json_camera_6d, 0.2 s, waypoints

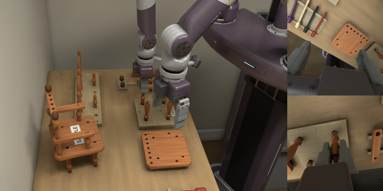R -1 -30 1387, -5 79 61, -14 -61 78, 20. L 67 47 956, -6 79 61, -53 -54 65, 94. Base. Camera 925, 6 -79 -61
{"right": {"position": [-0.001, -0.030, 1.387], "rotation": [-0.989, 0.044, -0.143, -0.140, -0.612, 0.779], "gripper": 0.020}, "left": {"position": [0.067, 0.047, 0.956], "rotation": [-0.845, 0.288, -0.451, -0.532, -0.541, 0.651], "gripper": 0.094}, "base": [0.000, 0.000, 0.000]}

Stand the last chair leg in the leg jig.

{"right": {"position": [-0.001, -0.026, 1.390], "rotation": [-0.989, 0.044, -0.143, -0.140, -0.612, 0.778], "gripper": 0.000}, "left": {"position": [0.067, 0.047, 0.956], "rotation": [-0.845, 0.287, -0.452, -0.532, -0.542, 0.651], "gripper": 0.094}, "base": [0.000, 0.000, 0.001]}
